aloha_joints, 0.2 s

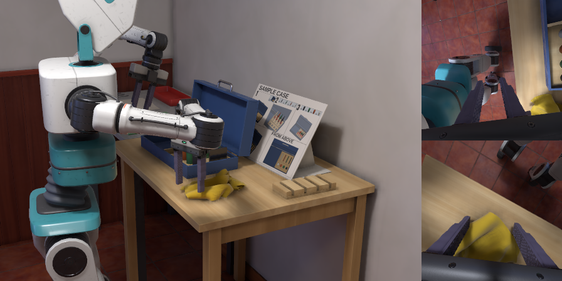R joints 81 22 -92 109 -100 88 58, 376 -42 49, 0 0 -100, -49 87 0, 90. L joints 135 53 -116 127 -45 89 -15, 256 197 240, -29 -5 -96, 94 15 -30, 34. Torso joints 395. Base. Camera -71 -1671 744, 29 91 -31, 95 -30 0
[2.358, 0.929, -2.016, 2.223, -0.794, 1.550, -0.259, 0.26, 1.408, 0.390, -1.598, 1.905, -1.745, 1.535, 1.004, 0.70, 0.395, 0.000, 0.000, 0.000]

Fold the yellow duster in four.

[2.358, 0.929, -2.016, 2.223, -0.794, 1.550, -0.260, 0.26, 1.378, 0.390, -1.611, 1.900, -1.779, 1.521, 1.115, 0.70, 0.395, 0.000, 0.000, 0.000]
